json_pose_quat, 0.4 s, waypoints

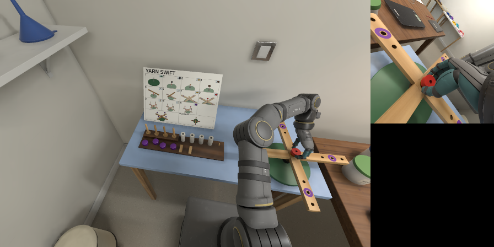R 415 -247 114, 0 0 -100, -98 -21 0, 27, tips 13 19 104, 19 58 105, 4 59 105. Base. Camera 17 171 683, 64 11 -76, 17 -99 0
{"arm": {"position": [0.415, -0.247, 0.114], "rotation": [0.001, -0.777, 0.630, -0.002], "gripper": 0.027, "thumb": [0.013, 0.019, 0.104], "index": [0.019, 0.058, 0.105], "middle": [0.004, 0.059, 0.105]}, "base": [0.000, 0.000, 0.000]}

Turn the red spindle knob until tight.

{"arm": {"position": [0.414, -0.246, 0.114], "rotation": [0.001, -0.844, 0.537, -0.002], "gripper": 0.014, "thumb": [0.013, 0.018, 0.104], "index": [0.019, 0.059, 0.105], "middle": [0.004, 0.060, 0.105]}}
